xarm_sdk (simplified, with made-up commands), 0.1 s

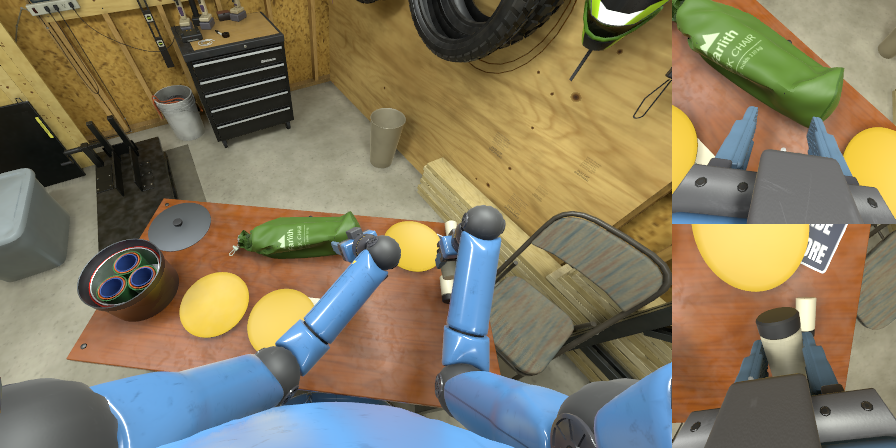R 480 -303 184, 14 -3 -99, 5 -100 4, 41. L 552 -26 171, 59 33 -73, 49 -87 0, 58. Base. Head 0 54. Camera 105 2 875, 59 0 -81, 0 -100 0
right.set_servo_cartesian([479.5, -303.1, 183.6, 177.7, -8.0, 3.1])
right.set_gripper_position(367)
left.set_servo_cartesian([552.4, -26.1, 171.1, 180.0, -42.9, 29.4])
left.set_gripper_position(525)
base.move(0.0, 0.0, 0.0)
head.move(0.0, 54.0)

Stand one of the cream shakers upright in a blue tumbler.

right.set_servo_cartesian([478.7, -304.5, 183.7, 177.7, -8.0, 3.0])
right.set_gripper_position(279)
left.set_servo_cartesian([551.6, -27.5, 171.6, 180.1, -43.0, 29.4])
base.move(-4.4, -0.6, -4.8)
